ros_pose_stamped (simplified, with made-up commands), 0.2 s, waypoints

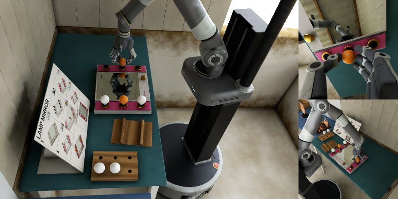R 408 -328 937, 0 0 -100, 84 -54 0, 40, tips 0 -30 176, 30 26 178, 0 33 179, -30 27 178. Base. Camera 745 837 1923, -29 -62 -73, -94 31 11
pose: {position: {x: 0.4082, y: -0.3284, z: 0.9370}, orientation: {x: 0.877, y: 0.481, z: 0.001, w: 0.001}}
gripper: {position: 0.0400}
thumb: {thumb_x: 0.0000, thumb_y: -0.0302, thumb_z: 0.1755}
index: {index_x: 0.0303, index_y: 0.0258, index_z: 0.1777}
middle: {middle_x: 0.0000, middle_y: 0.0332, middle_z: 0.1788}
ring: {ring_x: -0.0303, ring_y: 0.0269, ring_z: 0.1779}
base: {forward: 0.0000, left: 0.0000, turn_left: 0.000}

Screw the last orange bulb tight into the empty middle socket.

pose: {position: {x: 0.4086, y: -0.3276, z: 0.9358}, orientation: {x: 0.968, y: 0.252, z: 0.001, w: 0.001}}
gripper: {position: 0.0254}
thumb: {thumb_x: 0.0000, thumb_y: -0.0298, thumb_z: 0.1747}
index: {index_x: 0.0303, index_y: 0.0269, index_z: 0.1775}
middle: {middle_x: 0.0000, middle_y: 0.0277, middle_z: 0.1778}
ring: {ring_x: -0.0303, ring_y: 0.0284, ring_z: 0.1778}
